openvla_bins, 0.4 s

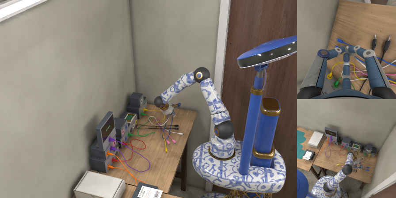R 164 96 2180, 37 31 88, -35 92 -18, 11, tips 0 -13 146, 12 7 147, -12 7 147. Base. Camera 2189, -4 -84 -54

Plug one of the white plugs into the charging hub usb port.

117 123 136 128 91 104 1 128 128 128 127 127 128 129 127 128 128 128 128
